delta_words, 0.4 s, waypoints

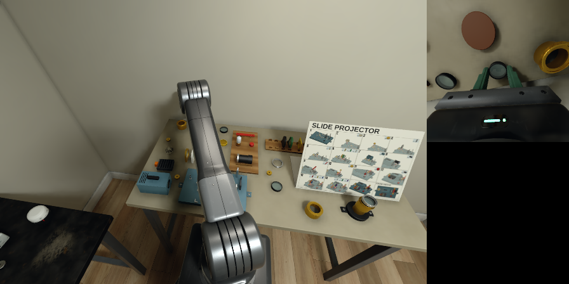R -77 729 870, 1 100 0, -95 1 32, 40. Base. Camera 751, 0 71 71, 100 0 0

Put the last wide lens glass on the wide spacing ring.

R right 11 up 91 near 8 close 39 B500500500
